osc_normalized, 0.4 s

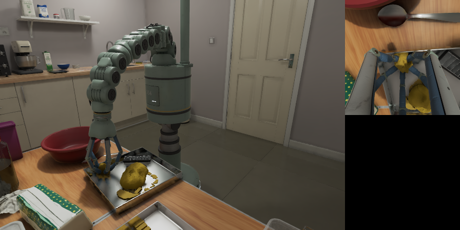R 608 287 742, 10 -1 -100, -45 89 -6, 28, tips 0 -22 191, 19 -6 190, 12 16 190, -10 14 189, -17 -6 189. Camera 883 944 1174, -66 -68 -32, -71 70 -2

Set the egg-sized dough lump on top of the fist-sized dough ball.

[-0.019, 0.041, 0.186, 0.000, 0.000, 0.000, 0.86, 0.000, -0.018, 0.005, 0.028, -0.008, 0.009, 0.016, 0.025, 0.015, -0.020, 0.022, 0.012, -0.030, -0.008, 0.013]
